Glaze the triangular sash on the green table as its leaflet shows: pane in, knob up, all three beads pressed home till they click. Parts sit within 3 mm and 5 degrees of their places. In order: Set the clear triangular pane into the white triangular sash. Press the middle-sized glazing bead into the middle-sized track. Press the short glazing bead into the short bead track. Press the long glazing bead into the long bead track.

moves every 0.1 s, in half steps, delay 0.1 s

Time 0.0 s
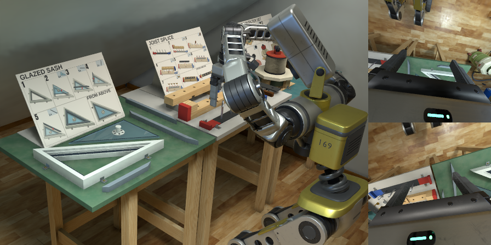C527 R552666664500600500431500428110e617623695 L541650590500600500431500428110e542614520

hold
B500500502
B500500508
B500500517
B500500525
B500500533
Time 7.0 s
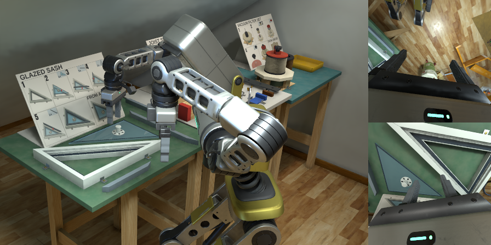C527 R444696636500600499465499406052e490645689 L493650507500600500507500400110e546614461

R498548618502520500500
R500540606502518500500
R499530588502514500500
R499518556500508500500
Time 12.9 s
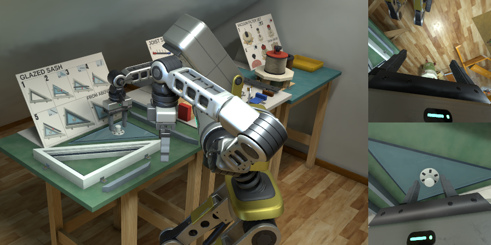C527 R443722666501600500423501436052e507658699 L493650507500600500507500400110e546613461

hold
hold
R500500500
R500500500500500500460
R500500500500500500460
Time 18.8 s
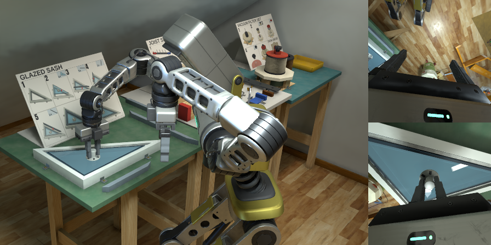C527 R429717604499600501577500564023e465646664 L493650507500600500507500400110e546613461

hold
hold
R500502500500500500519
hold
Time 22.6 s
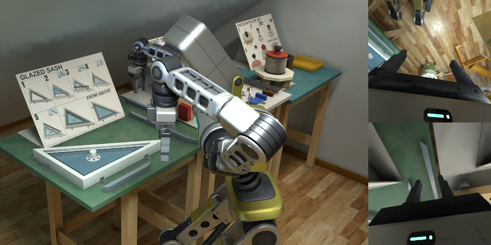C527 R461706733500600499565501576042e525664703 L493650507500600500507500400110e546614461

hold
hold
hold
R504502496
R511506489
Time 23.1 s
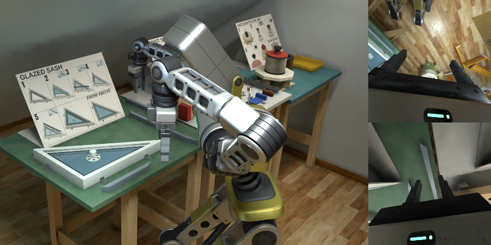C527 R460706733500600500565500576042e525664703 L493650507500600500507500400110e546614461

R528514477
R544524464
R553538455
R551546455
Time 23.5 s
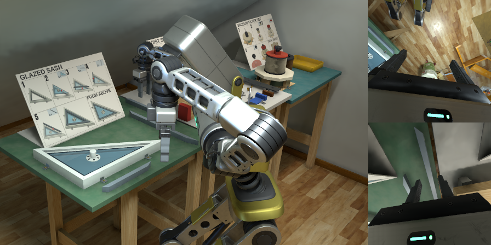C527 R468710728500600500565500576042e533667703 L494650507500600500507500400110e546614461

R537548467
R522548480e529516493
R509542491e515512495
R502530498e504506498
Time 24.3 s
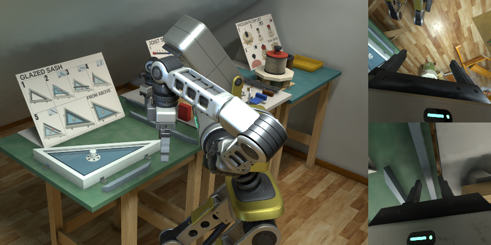C527 R475724721500600500565500576042e544673701 L494650507500600500507500400110e546614461

R500500502500500500460
R500502500500500500460
R500500500500500500460
R500500500
hold
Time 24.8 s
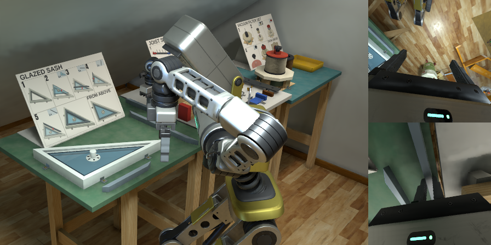C527 R475724721500600500565500576015e544673701 L494650507500600500507500400110e546614461

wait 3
R500494500
R500484500
R500462500
R500444496
R504434480
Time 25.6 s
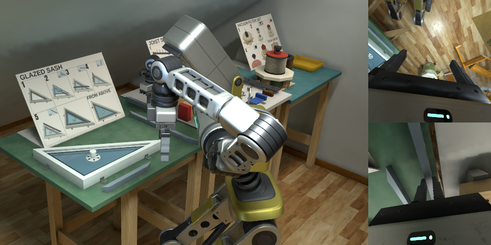C527 R475720721499600500565500576015e544672701 L493650507500600500507500400110e546614461

R506436458500500498500
R509456429e514480499
R508478402500498498500e524470498
R503492386500492498500
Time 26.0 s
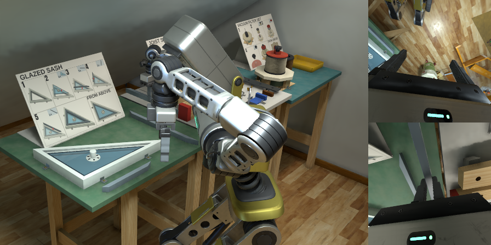C527 R476707713500600500565500576015e545670701 L493650507500600500507500400110e546614461

R496498379500484500500
R486500378498470500500
R480500377498456500500
R474500379498446498500
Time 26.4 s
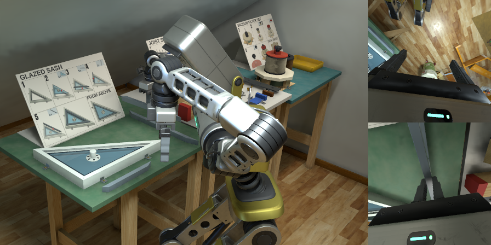C527 R475706687500600501555499584015e544666702 L494650507500600500507500400110e546614462

R469500380498440498500
R463500382498438500500
R461500382498438500500
R459500381498438500500
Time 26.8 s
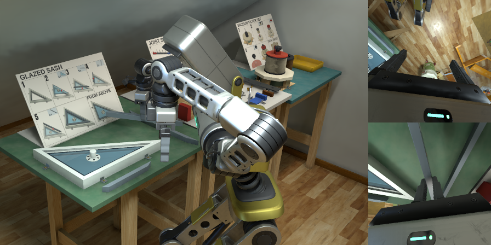C527 R469706662501600502515498599015e526662703 L493650507500600500507500400110e546614461

R457500383498438500500e373474467
R457500383498438500500e372472453
R459498383500438500500e375472440
R461500384500438498500
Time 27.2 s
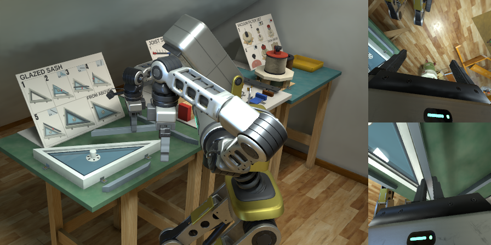C527 R461706636501600502469499595015e499657696 L493650507500600500507500400110e546614461

R463500386498440498500
R468502398498450500500
R476506417498462500500
R485514446498476500500
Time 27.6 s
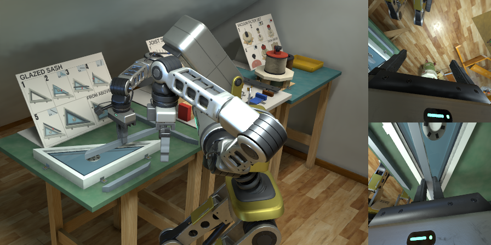C527 R453707612502600503432499573015e476654679 L493650507500600500507500400110e546614462

R493520473498488500500
R497518492
R498510498
R500504500500500502500
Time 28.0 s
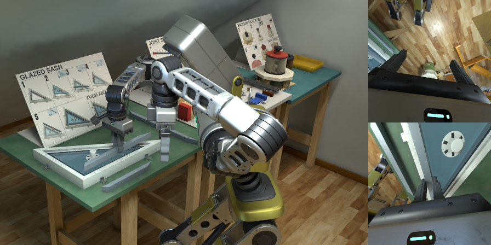C527 R451710605502600502424500565015e470655673 L493650507500600500507500400110e546614462

hold
hold
hold
R498506500
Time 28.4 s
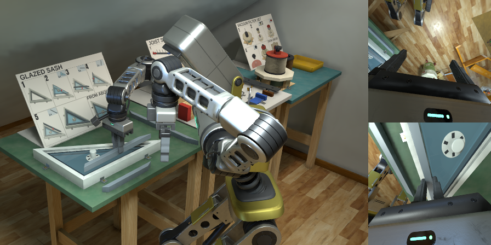C527 R451711605501600502424500565015e470656673 L493650507500600500507500400110e546614461

R498514500
R500516500
R500512498
R500508496
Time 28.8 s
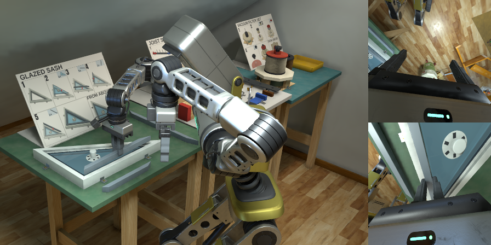C527 R451713605501600502424500565015e470657673 L493650507500600500507500400110e546614461

R501504494
R500504496
R500504498
R500506500498500502500
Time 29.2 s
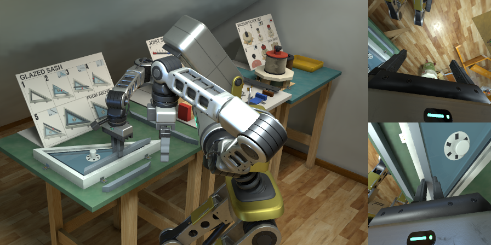C527 R451715604501600502424500565015e469657672 L493650507500600500507500400110e546614461

R500506500
R500506502498500502500
R500506502498500502500
hold
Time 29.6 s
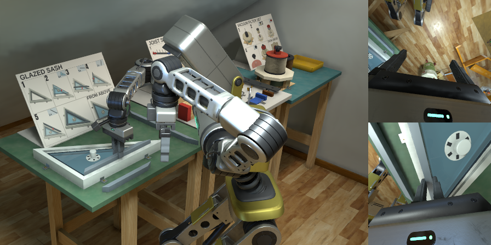C527 R451716604500600500424500565015e470658673 L494650507500600500507500400110e546614461

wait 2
R500510500
R500518500
R500526500
R500530500
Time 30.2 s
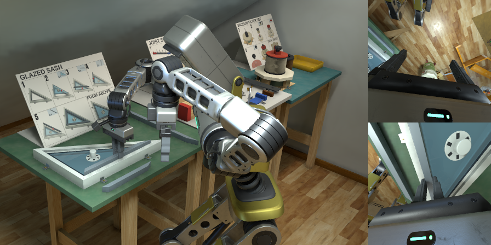C527 R451716604500600500424500565015e470659674 L494650507500600500507500400110e546614461

R498530500
hold
R500520502
R500510502e500494498
R500500500e500494500
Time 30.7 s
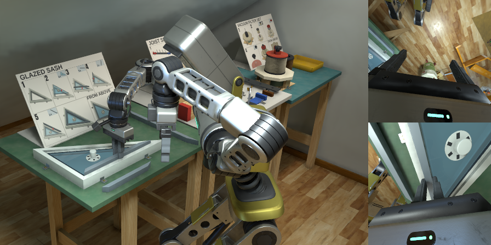C527 R451716604499600500424500565015e470659674 L494650507500600500507500400110e546614461

R498492500e500492500
R498490500e500492500
Re500496500
hold
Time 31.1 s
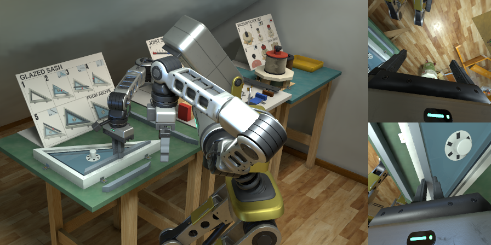C527 R451716604500600500424500565015e470658674 L493650507500600500507500400110e546614462

hold
R498490500500500500527
hold
hold
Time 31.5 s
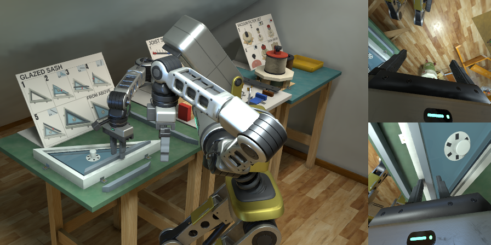C527 R451715604499600500424500565042e470658674 L494650507500600500507500400110e546614462

hold
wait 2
R502496500
R502486500
R500472500
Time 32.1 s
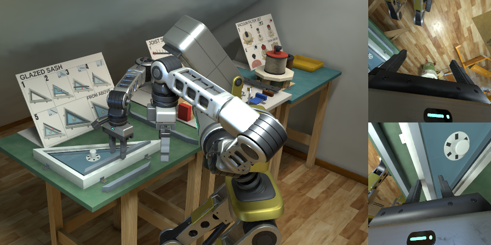C527 R451715604500600500424500565042e470657674 L493650507500600500507500400110e546614462

R500462496
R504464482
R512474463
R519486433
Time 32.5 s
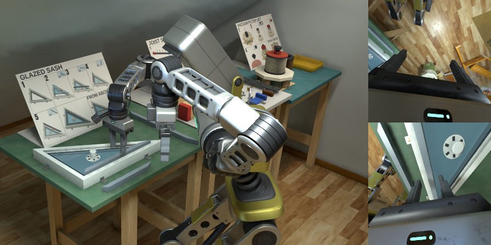C527 R452708602500600500424500565042e470654672 L494650507500600500507500400110e546614462

R525494412
R525500408
R522502420
R515500447
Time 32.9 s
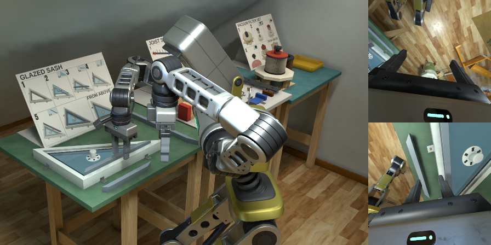C527 R456706586500600500424500565042e462652658 L493650507500600500507500400110e546614462

R509500473e493490473
R503500490
hold
hold
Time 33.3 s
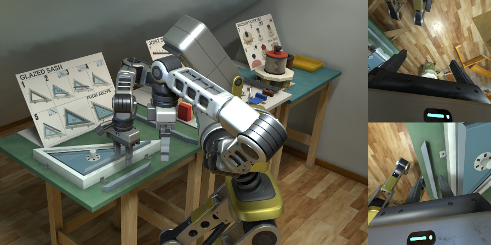C527 R459706578500600500424500565042e459650650 L494650507500600500507500400110e546614461

R507506507
R515516515
R522538524
R523558528
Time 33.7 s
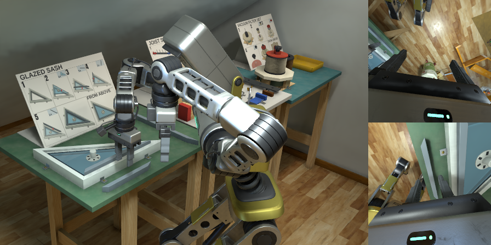C527 R460707579500600500424500565042e459651652 L494650507500600500507500400110e546614461

R516566522
R505564509
R502546500
R500524500
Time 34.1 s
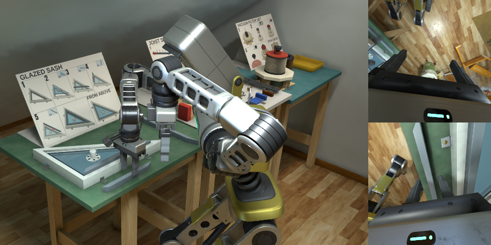C527 R464721584500600500424500565042e460658655 L494650507500600500507500400110e546614461

R500508500
hold
hold
R500500500500500500460
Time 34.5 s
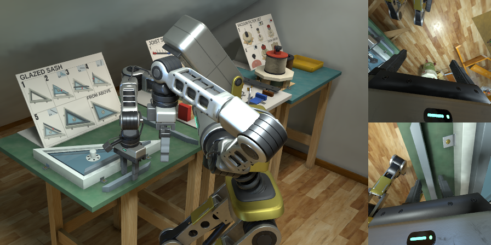C527 R464724584500600500424500565042e460660655 L493650507500600500507500400110e546614461

R500500500500500500460
R500500500500500500466
hold
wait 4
R500492500
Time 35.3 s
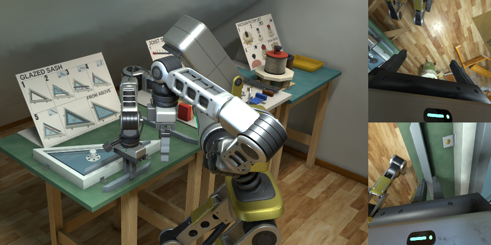C527 R464724584500600500424500565015e460660655 L493650507500600500507500400110e546614461

R500482500
R498458500
R494436501500496500500
R480430504500486500500
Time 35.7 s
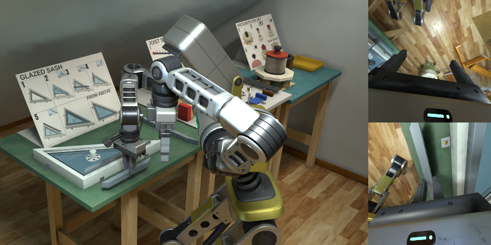C527 R463717584500600500424500565015e460658656 L493650507500600500507500400110e546614461

R457440506500472500500
R431462509500452500500
R412482514500434500500
R404496515500424500500
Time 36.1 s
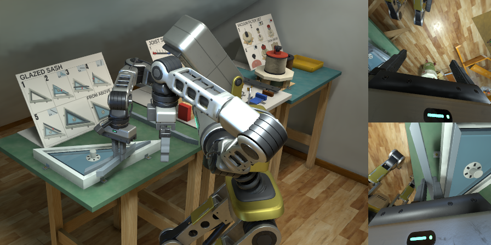C527 R452707585500600500409500541015e461653657 L494650507500600500507500400110e546614461

R400500514500420500500
R398500514500418502500
R398500514500418502500
R398500514500418502500
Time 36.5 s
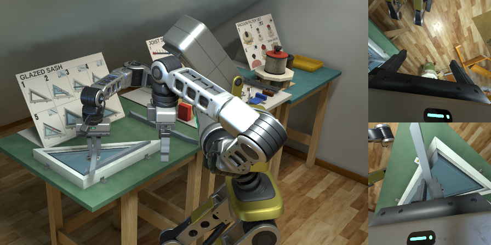C527 R430706588501600499401501483015e460655655 L493650507500600500507500400110e546614461

R400500514500420502500
R408502515500428502500
R422504513500440502500
R447508507500460502500
